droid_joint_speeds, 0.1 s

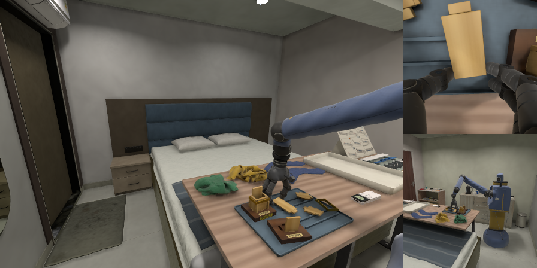R joints -8 123 -13 104 -60 27 34, 556 -752 29, 1 1 -100, 25 97 1, 53, tips 0 -36 177, 15 33 179, -15 44 178. Torso joints 456. Base. Head -32 13. Camera 133 -57 524, 83 -51 -22, -52 -85 0

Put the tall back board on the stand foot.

[0.53, -0.03, -0.30, 0.22, 0.17, -0.19, 0.08, 0.75, 0.000, 0.000, 0.000, 0.000, 0.000, 0.000, 0.000, 0.000, 0.000, -0.005, 0.000, 0.000, 0.00, 0.00, 0.00]
